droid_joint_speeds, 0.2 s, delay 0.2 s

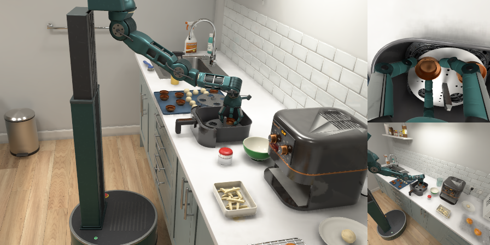R joints 19 55 34 45 -94 86, 627 -96 49, 1 9 -100, -24 -97 -8, 54, tips 0 -37 152, 29 17 151, -31 18 152. Torso joints 754. Base. Camera 255 -1823 878, 7 90 -44, 100 -5 5

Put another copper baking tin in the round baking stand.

[0.00, 0.00, 0.00, 0.00, 0.00, 0.00, 0.60, 0.000, 0.003, 0.005, 0.008, 0.003, -0.004, 0.000, 0.000, 0.000, 0.000, 0.000, 0.000, 0.00]
